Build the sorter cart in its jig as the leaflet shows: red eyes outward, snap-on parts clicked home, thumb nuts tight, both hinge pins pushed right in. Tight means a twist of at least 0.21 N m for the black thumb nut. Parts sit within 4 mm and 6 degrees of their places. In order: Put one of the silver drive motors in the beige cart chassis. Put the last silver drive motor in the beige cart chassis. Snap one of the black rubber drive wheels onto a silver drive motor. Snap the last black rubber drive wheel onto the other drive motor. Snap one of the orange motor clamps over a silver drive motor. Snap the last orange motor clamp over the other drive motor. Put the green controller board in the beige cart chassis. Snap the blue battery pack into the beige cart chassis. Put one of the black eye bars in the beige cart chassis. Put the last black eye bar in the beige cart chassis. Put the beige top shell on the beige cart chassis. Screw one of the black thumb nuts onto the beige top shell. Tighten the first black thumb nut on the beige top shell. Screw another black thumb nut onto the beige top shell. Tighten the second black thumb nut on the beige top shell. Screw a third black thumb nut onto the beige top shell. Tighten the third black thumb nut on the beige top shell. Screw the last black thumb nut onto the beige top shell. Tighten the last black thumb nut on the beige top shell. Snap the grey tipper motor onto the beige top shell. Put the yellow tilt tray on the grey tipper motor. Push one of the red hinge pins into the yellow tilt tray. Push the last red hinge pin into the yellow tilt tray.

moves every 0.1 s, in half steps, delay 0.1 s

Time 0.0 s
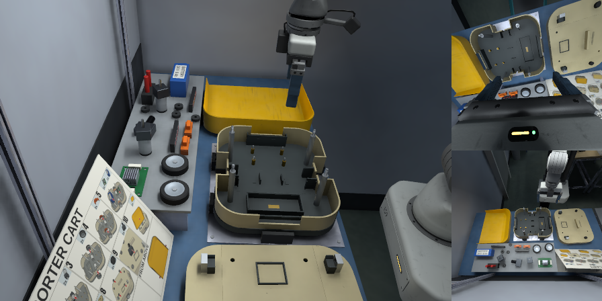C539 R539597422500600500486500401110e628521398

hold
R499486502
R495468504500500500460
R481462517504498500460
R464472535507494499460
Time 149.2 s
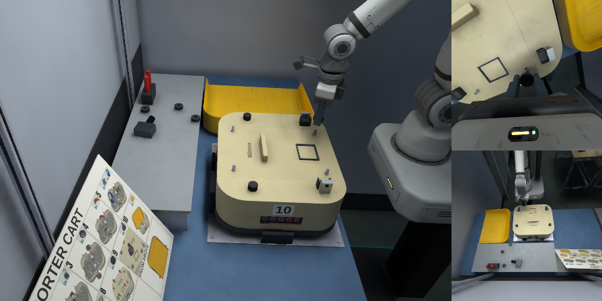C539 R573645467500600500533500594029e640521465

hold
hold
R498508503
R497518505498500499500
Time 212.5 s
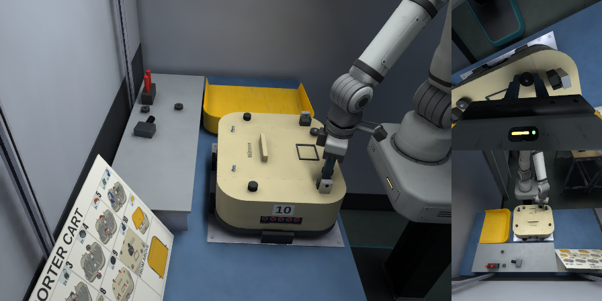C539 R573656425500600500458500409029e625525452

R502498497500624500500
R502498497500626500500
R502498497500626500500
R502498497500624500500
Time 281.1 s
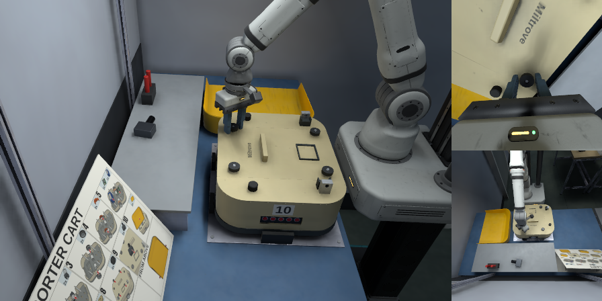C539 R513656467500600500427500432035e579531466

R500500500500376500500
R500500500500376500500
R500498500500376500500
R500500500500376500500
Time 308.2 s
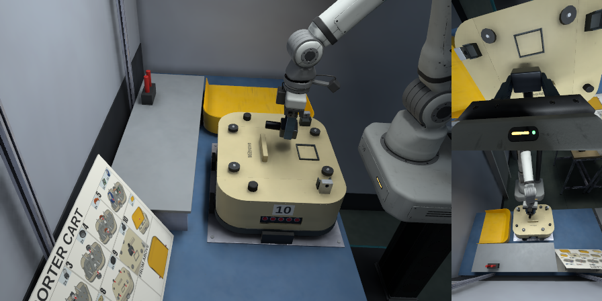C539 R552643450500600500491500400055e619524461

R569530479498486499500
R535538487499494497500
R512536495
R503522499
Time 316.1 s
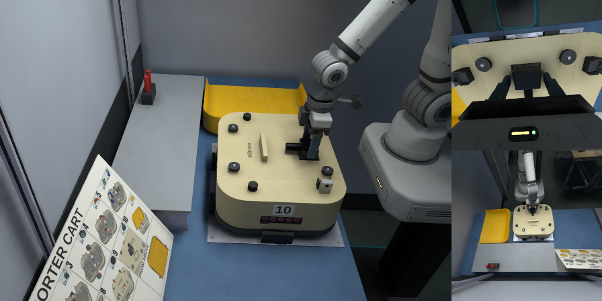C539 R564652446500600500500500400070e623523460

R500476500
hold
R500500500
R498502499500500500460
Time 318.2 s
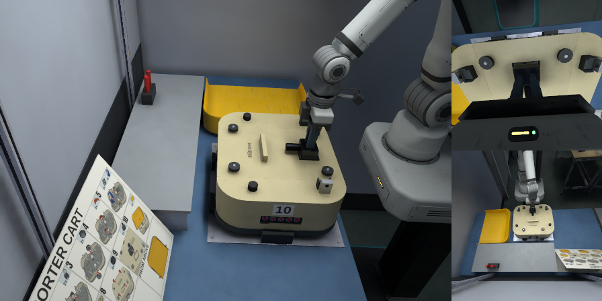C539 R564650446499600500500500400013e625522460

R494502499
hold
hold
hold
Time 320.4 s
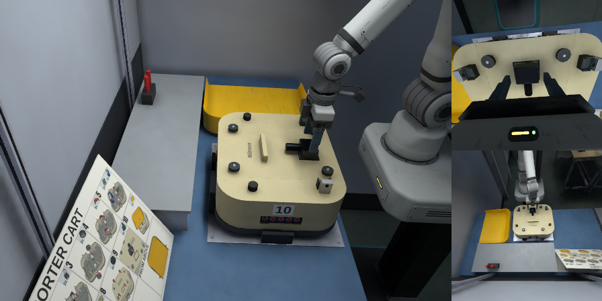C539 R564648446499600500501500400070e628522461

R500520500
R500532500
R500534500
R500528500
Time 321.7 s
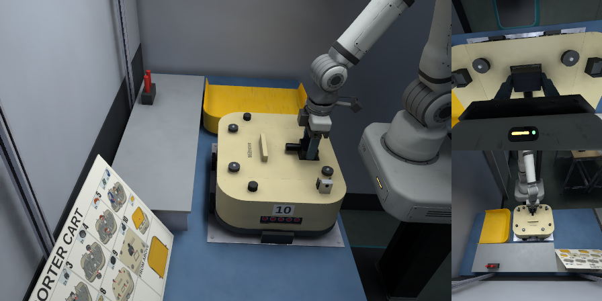C539 R564655446499600500501500400055e621524459

R500500500500500500490
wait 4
R500502500
R500504500
R500500500
R500496500
R500494500
hold
hold
R500494500500500500515
hold
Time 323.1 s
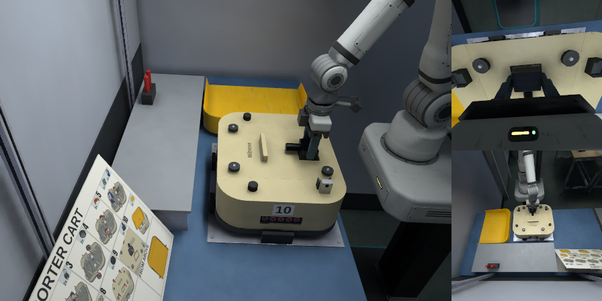C539 R564655446499600500501500400055e621524459

hold
hold
hold
hold
hold
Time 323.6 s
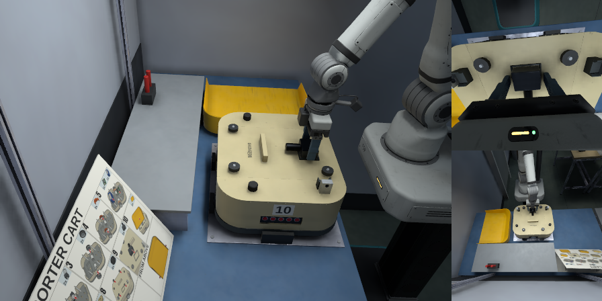C539 R564654446499600500501500400070e622523460

hold
R502478501
R503452504500500500462
R506428517500496500500
R509422537498492499500
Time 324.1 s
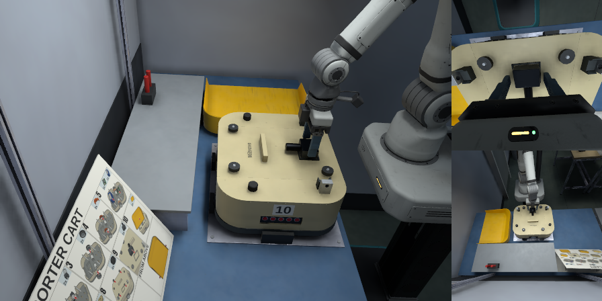C539 R564650446499600500501500400070e626522461

R517438572498480499500
R525460603498468499500
R531482618499456502500
R531498618500446504500
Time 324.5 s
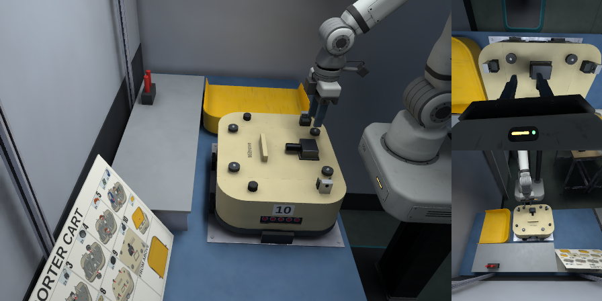C539 R568637460499600498514498401036e641521465

R530508615500438504500
R528514614503436504500
R527518616504436505500
R528522614503434506500
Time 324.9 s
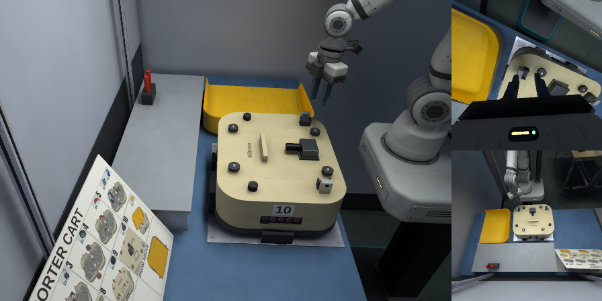C539 R574638484497600496553498415032e645521465

R526526613505434507500
R526530613508436507500
R526534613510436506500
R526540613510436506500
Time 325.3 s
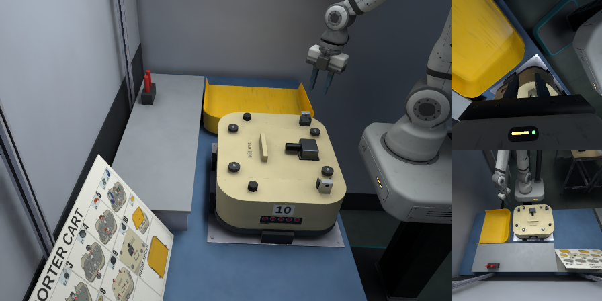C539 R579642507493600495585503448032e639521469

R524548612510442503500
R523558611510450503500
R519574598508462502500
R513584579508472502500
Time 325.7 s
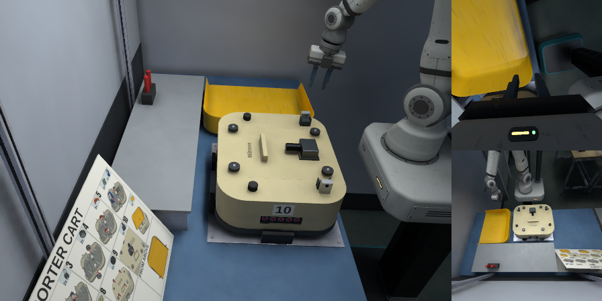C539 R584652530491600498599509487032e629524483

R505578549507484499500
R499560522
R499534506
R500514500500500500500
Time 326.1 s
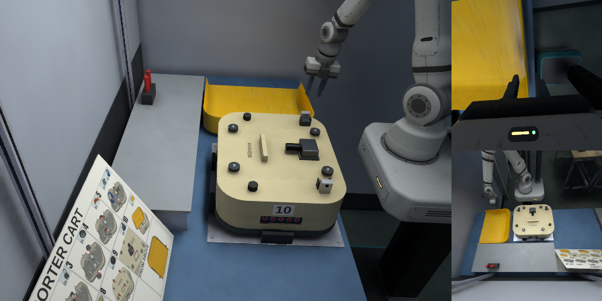C539 R586667541490600500600510501032e620530499

hold
hold
R496518500
R492536498
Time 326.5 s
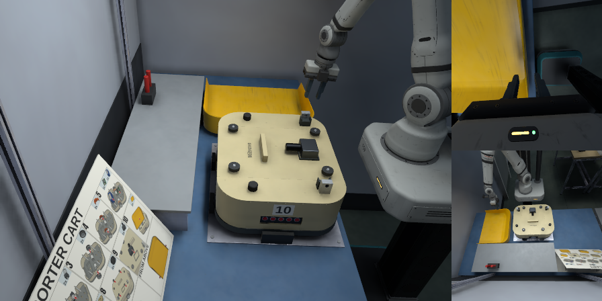C539 R586669541490600500600510501032e619531501

R489550499
R490552497499502502500
R492548498
R494542499
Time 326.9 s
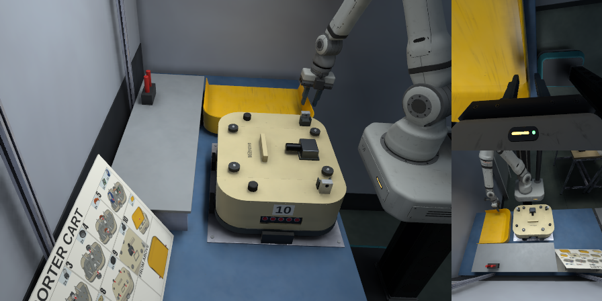C539 R584678541490600500600510500032e613536507

R496538500
R496534500
R497520501
hold
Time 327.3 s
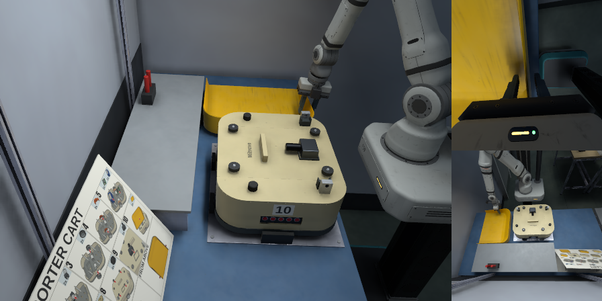C539 R583686540490599500599510500032e609541513

hold
R500500500500500500468
R500502500
R500502500
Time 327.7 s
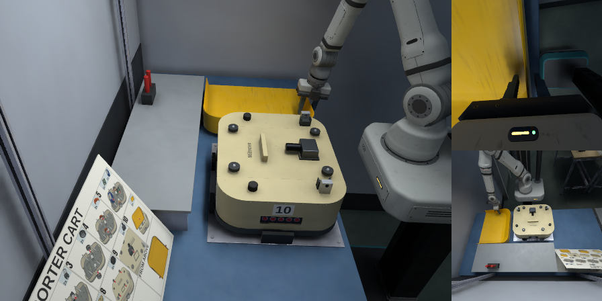C539 R583687541490599500599510500032e608541514

hold
hold
hold
hold
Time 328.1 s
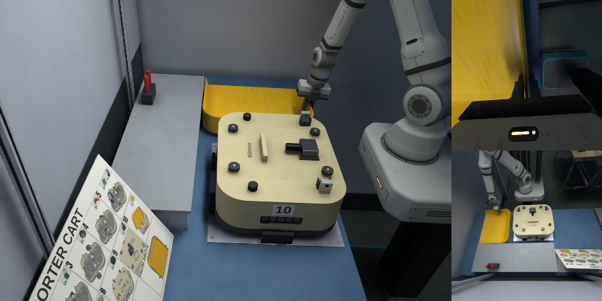C539 R583687541490599500599510500009e608542514

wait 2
R500478500
R501454498
R502426492502504501500
R499402486502506505500
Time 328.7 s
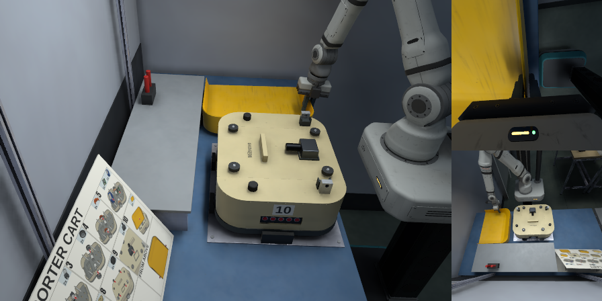C539 R583683540492600499600508500009e610539511

R495390472500508509500
R494392458500510509500
R493402448500514509500
R487410440500518509500
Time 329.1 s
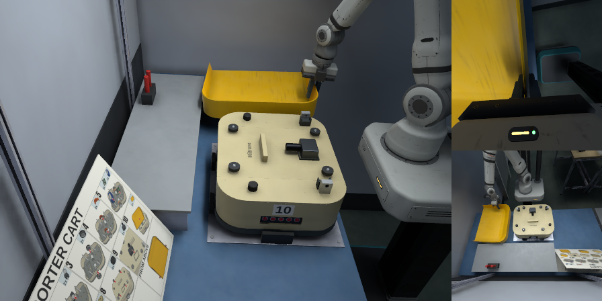C539 R584664535494600501600506494009e620528494

R486420435500522509500
R483428431500522509500
R482438430500524509500
R480444429500524509500
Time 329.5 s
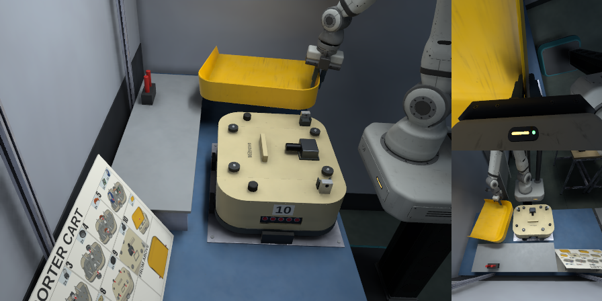C539 R581647522494600502598506479009e632522476

R479450431500526509500
R478454433500526512500
R476458432501526510500
R477462430501526510500
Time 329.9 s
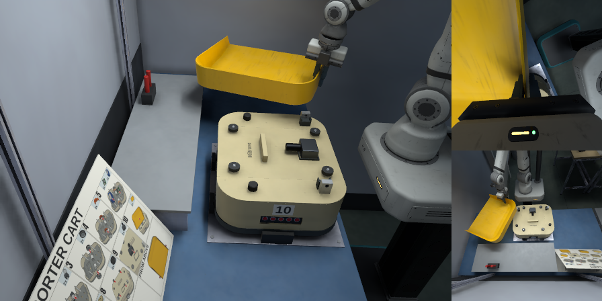C539 R578637508495600503591506460009e642521466

R475464429501526510500
R475466429501526510500
R476468427502524508500
R475472426502524508500
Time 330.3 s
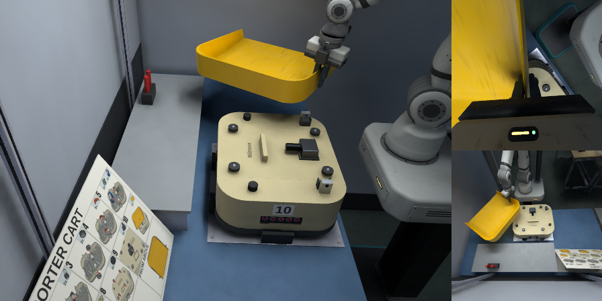C539 R573630493495600504581506442009e649521463

R474474428504526509500
R474474428505526507500
R473478425503526506500
R473482425503524506500
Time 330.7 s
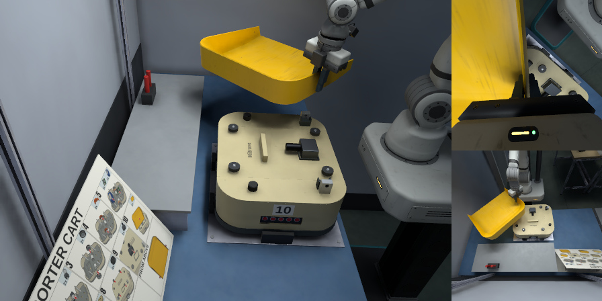C539 R569626478496600506567507426009e651521464

R472482427503524506500
R473484425503526506500
R473486425506526506500
R472488427506526506500
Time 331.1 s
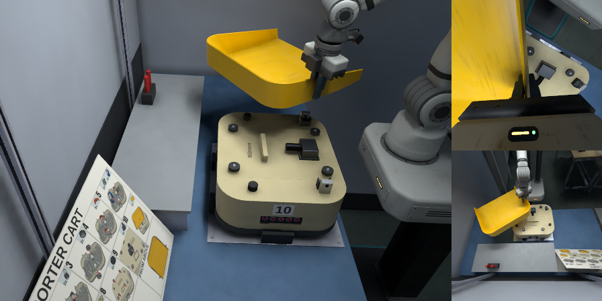C539 R564623462497600506551507414009e648521465

R472490427504524505500
R471494424504524505500
R470496422505524503500
R470498419505524503500
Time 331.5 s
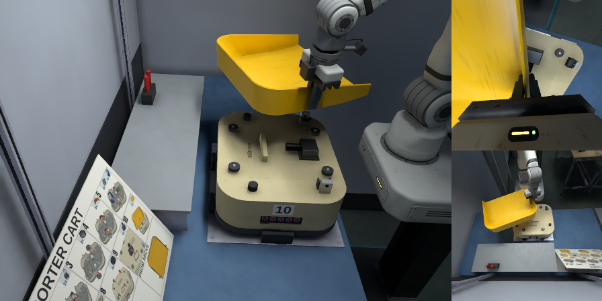C539 R558621446498600507533507406009e640521464

R469500416505524503500
R468504414507522504500
R467508408506518501500
R464514404506516501500
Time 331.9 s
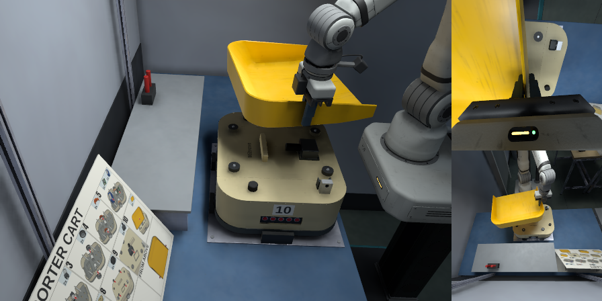C539 R552622428499600507514507401009e629522458

R464522404506512501500
R467528408506510501500
R470536419506506501500
R477542434
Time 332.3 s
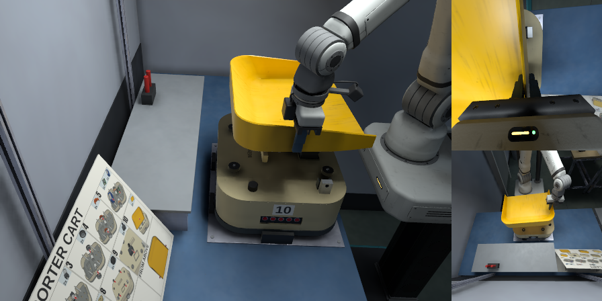C539 R545626408500600507503507400009e616526448

R485544462508500502500
R494538485
R500522500
hold
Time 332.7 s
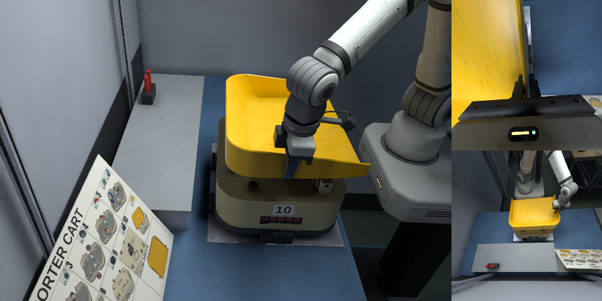C539 R541635398500600506501506400009e608531440

hold
hold
R497504505513498501500
R497512505518498501500
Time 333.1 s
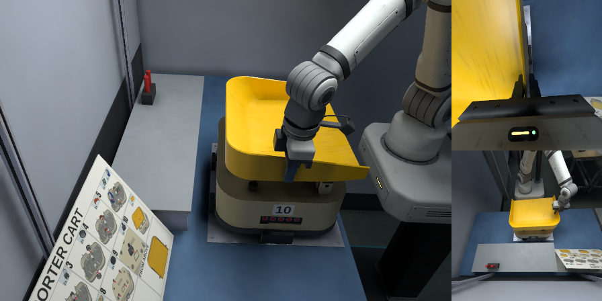C539 R541636398500600507501507400009e608531440

R498514503516498500500
R501512503
R501508510
R502504513
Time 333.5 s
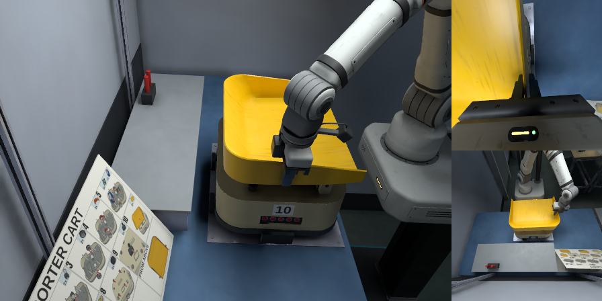C539 R541640398500599511503511401009e606533438

R501506510
R502508505511500501500
R500514504
R501514503
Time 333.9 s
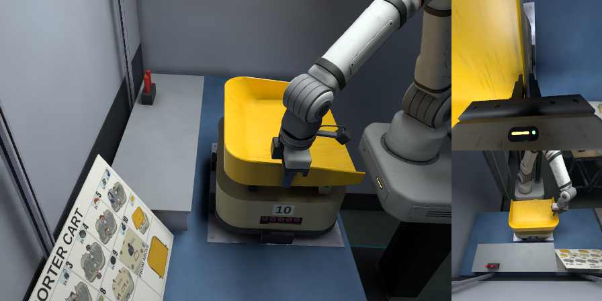C539 R541642399500599512502512401009e605533437

R501514503
R501512503
hold
R501500503
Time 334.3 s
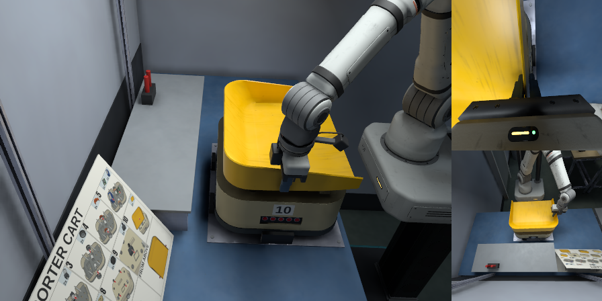C539 R541646399500599512502512401009e603534436

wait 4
R502496505
hold
hold
R501500507500498500515
hold
